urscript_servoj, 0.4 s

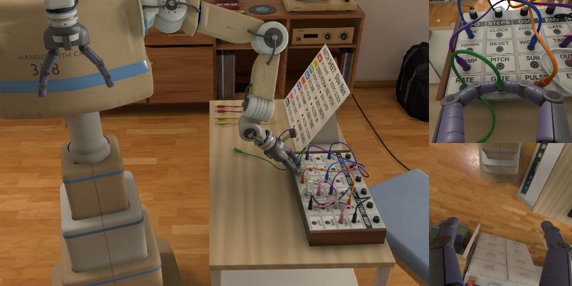R joints 142 -13 -95 78 -84 52 92, 284 9 1239, 0 0 -100, 0 100 0, 126, tips 0 -74 146, 0 74 147. L joints 40 73 -105 98 -29 -66 -89, 196 636 799, 17 70 -70, 97 -25 -2, 5, tips 0 11 129, 0 -11 130. Torso joints 580. Base. Camera 1285 45 1732, -79 22 -57, 28 96 -2
servoj([2.4759, -0.2192, -1.6618, 1.3690, -1.4607, 0.9162, 1.5984]) # right
rq_move(0) # right
set_thumb([0.000, -0.074, 0.146]) # right
set_index([0.000, 0.074, 0.147]) # right
servoj([0.7040, 1.2825, -1.8372, 1.7186, -0.5053, -1.1496, -1.5467]) # left
rq_move(244) # left
set_thumb([0.000, 0.011, 0.129]) # left
set_index([0.000, -0.011, 0.130]) # left
set_torso([0.580])
set_base([0.000, 0.000, 0.0000])

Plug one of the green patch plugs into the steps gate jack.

servoj([2.4792, -0.2223, -1.6650, 1.3628, -1.4617, 0.9208, 1.5935]) # right
servoj([0.7023, 1.2772, -1.8432, 1.7071, -0.4925, -1.1374, -1.5548]) # left
rq_move(255) # left
set_thumb([0.000, -0.004, 0.120]) # left
set_index([0.000, 0.012, 0.114]) # left
set_base([0.000, 0.000, 0.0001])
